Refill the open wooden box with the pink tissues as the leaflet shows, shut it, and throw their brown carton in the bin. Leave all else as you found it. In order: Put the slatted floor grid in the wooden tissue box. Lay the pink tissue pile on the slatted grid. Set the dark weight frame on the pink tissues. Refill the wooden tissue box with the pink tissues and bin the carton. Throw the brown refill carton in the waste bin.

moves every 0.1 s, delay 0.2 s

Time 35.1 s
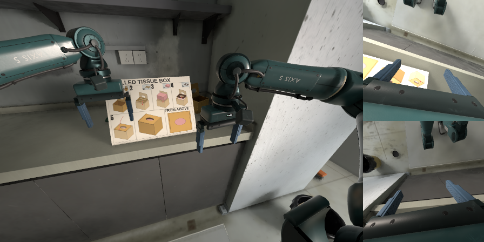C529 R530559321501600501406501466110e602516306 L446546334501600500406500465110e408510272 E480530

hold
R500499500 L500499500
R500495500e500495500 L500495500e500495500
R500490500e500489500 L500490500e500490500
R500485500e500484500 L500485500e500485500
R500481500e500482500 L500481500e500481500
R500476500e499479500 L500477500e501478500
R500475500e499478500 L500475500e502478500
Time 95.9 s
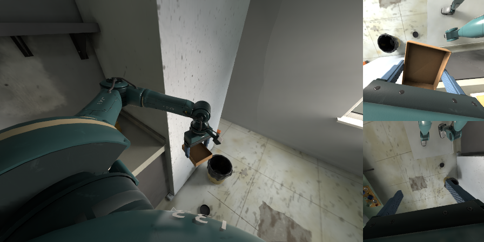C539 R598557249501600500425501566110e621513178 L520610335501600500414500449090e446543345 E541539

B508465442
B507468447
B506471452
B506474457
B506478462
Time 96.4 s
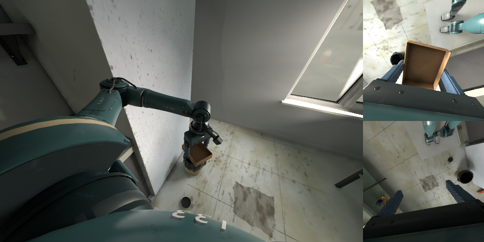C539 R598557249501600500425501566110e620513181 L520610335501600500414500449090e442543345 E541539

B505482470
B503486477
B502490484
B501495491
B502498498
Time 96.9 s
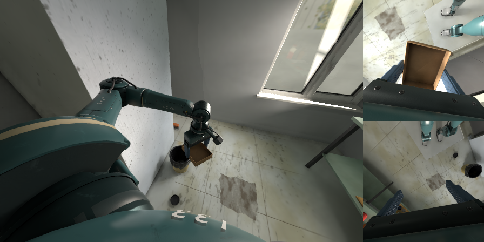C539 R598557249501600500425501566110e621513179 L520610335501600500414501449090e445543345 E541539

B506500502
B513500504
B520499505
B527498507
B533497509
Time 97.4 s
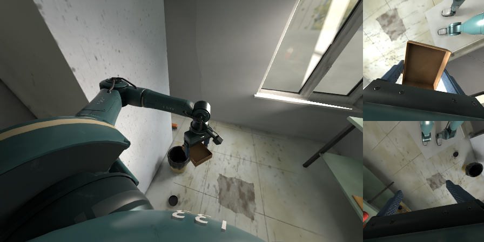C539 R599557249501600500425501566110e621513179 L520610335501600500414501449090e446543345 E541539

B539497511
B544497512
B549497514
B555497515
B559497516
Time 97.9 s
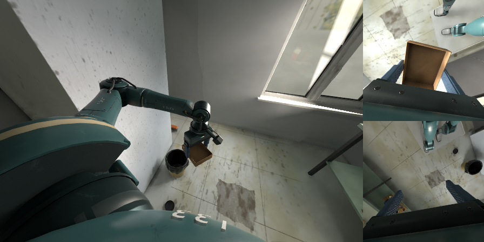C539 R599557249501600500425501566110e619513176 L520610335501600500414501449090e444543344 E541539

B563497517
B567496519
B569496520
B571496520
B573497520
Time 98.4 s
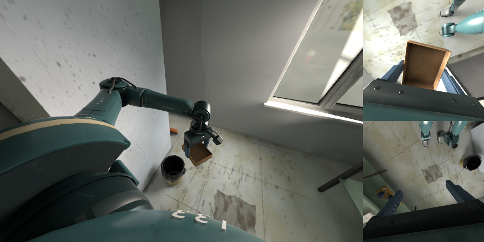C539 R599557249501600500425501566110e621513179 L520610335501600500414501449090e446543345 E541539

B574496521
B574496521
B574496520
B573496520
B571496520
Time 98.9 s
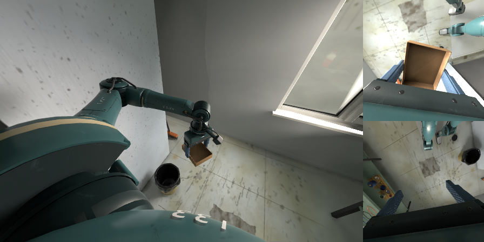C539 R598557249501600500425501566110e621513179 L520610335501600500414501449090e445543345 E541539

B569497520
B566497519
B563497518
B560496516
B556497515
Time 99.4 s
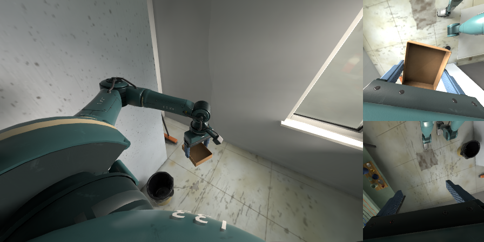C539 R598557249501600500425501566110e618513176 L520610335501600500414501449090e444543343 E541539

B550497514
B545497513
B540497511
B534498509
B527499508
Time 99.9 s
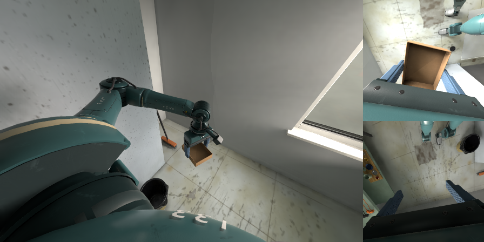C539 R598557249501600500425501566110e621513179 L520610335501600500414501449090e446543345 E541539

B520499506
B514499504
hold
hold
hold
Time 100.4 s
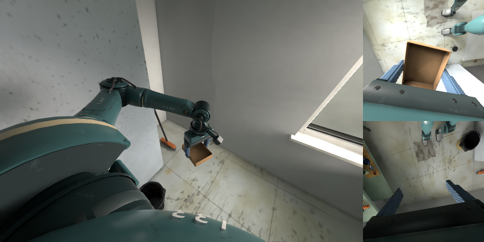C539 R598557249501600500425501566110e621513178 L520610335501600500414500449090e445543345 E541539

hold
hold
hold
R500501500 L500501500
R500505500e500505500 L500505500e500505500
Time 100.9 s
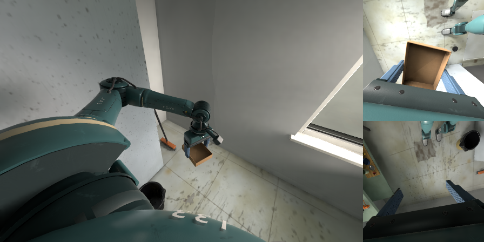C539 R598557249501600500425501566110e621513179 L520610335501600500414501449090e445543345 E541539

R500510500e500511500 L500510500e500511500
R500515500e500516500 L500515500e500516500
R500519500e500519500 L500519500e500519500
R500524500e500522500 L500524500e500522500
R500528500e501524500 L500527500e500524500
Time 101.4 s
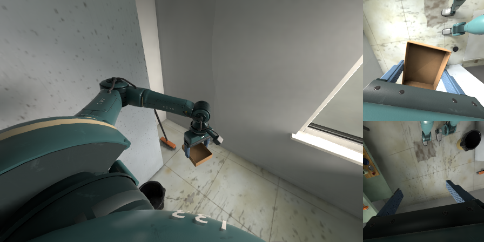C539 R599558249501600500425501566110e621512179 L520610335501600500414501449090e446542345 E541539

R500525500e501522500 L500524500e500522500
R500519500e500519500 L500519500e500519500
R500518500e500519500 L500519500e500519500
R500518500e500519500 L500519500e500519500
R500519500e500519500 L500519500e500519500
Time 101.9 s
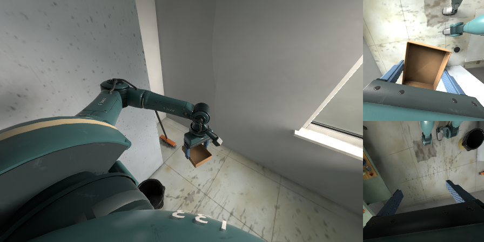C539 R599559249501600500425501566110e621513179 L520612335501600500414501449090e446543345 E541539

R500519500e500519500 L500518500e500519500
R500519500e500519500 L500518500e500518500
R500518500e500518500 L500518500e500518500
R500517500e499518500 L500517500e500518500
R500520500e500520500 L500521500e500521500
